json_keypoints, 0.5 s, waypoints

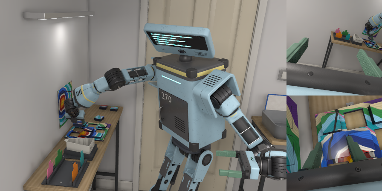R 479 -449 73, -36 -54 -76, -83 56 0, 54. L 230 506 259, 77 -63 -7, -63 -78 5, 110. Base. Camera 919 1077 782, -49 -82 -31, -87 50 5
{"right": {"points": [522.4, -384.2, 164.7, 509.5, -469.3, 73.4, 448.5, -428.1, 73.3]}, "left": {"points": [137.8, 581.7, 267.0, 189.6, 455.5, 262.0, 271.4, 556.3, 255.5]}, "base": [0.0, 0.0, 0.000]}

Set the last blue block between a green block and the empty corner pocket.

{"right": {"points": [522.8, -385.7, 158.0, 505.3, -467.8, 66.6, 452.8, -431.9, 66.5]}, "left": {"points": [137.7, 581.9, 266.6, 189.4, 455.7, 261.5, 271.3, 556.5, 254.9]}, "base": [0.0, 0.1, 0.000]}
